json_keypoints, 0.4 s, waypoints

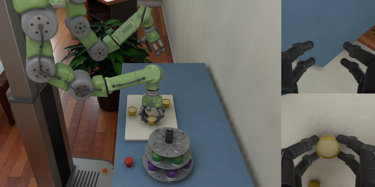R 452 -26 42, 0 0 -100, -100 9 0, 32, tips 18 -24 146, 18 24 147, -18 25 146, -18 -24 146. L 437 432 172, 27 21 -94, -62 78 0, 54, tips 19 35 146, 18 -35 147, -18 -34 146, -18 34 146. Base. Camera 518 -1054 919, -9 81 -58, 99 12 0
{"right": {"points": [451.8, -26.1, 161.9, 478.0, -28.2, 42.0, 426.2, -23.5, 41.8], "thumb": [18.4, -24.2, 146.3], "index": [18.4, 23.7, 146.8], "middle": [-18.4, 24.5, 146.2], "ring": [-18.4, -24.4, 146.2]}, "left": {"points": [404.8, 406.0, 284.4, 414.2, 460.6, 171.7, 460.1, 402.9, 171.7], "thumb": [18.5, 34.9, 146.3], "index": [18.4, -34.8, 146.7], "middle": [-18.4, -33.8, 146.2], "ring": [-18.4, 33.9, 146.3]}, "base": [0.0, 0.0, 0.000]}

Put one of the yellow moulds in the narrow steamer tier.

{"right": {"points": [451.8, -26.0, 161.9, 468.2, -27.3, 42.0, 436.0, -24.4, 41.9], "thumb": [18.4, -16.5, 144.6], "index": [18.4, 13.0, 143.7], "middle": [-18.4, 15.5, 143.5], "ring": [-18.4, -14.2, 143.6]}, "left": {"points": [404.9, 406.2, 284.3, 414.2, 460.8, 171.6, 460.1, 403.1, 171.6], "thumb": [18.5, 34.7, 146.3], "index": [18.4, -34.2, 146.6], "middle": [-18.4, -34.1, 146.2], "ring": [-18.4, 34.0, 146.3]}}
